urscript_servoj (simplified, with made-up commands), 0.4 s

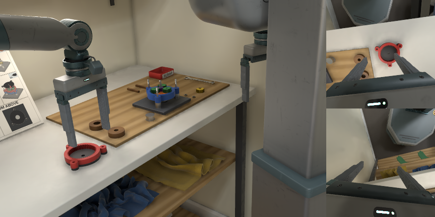R joints 6 38 -22 121 39 -106 36, 414 -316 32, 0 0 -100, 0 100 0, 128. L joints 56 55 -93 126 55 -77 98, 408 266 56, 0 -1 -100, -40 92 -1, 102. Torso joints 806. Base. Camera -481 467 486, 83 -39 -39, -45 -89 -7
right: servoj([0.0967, 0.6647, -0.3783, 2.1066, 0.6853, -1.8556, 0.6306])
right: rq_move(0)
left: servoj([0.9758, 0.9660, -1.6201, 2.1924, 0.9665, -1.3370, 1.7143])
left: rq_move(52)
set_torso([0.806])
set_base([0.000, 0.000, 0.0000])

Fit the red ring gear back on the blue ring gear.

right: servoj([0.0981, 0.6640, -0.3796, 2.1049, 0.6843, -1.8563, 0.6304])
left: servoj([0.9367, 1.0399, -1.6346, 2.2008, 0.9285, -1.2898, 1.6615])
set_base([0.000, 0.000, 0.0002])
